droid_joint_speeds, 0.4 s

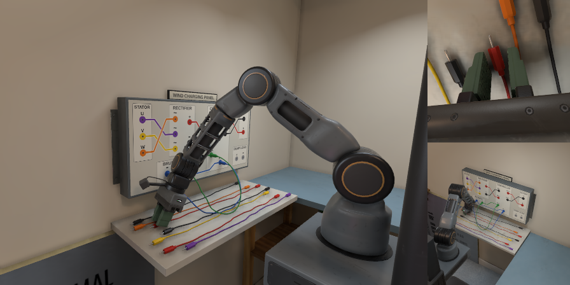R joints -17 45 98 45 30 -104, 545 218 20, 14 41 -90, 99 -13 9, 24. Torso joints 504. Base. Camera -62 615 378, 69 -71 -15, -72 -70 3

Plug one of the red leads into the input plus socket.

[0.00, 0.00, 0.00, 0.00, 0.00, 0.00, 1.00, 0.000, 0.000, 0.000, 0.000]
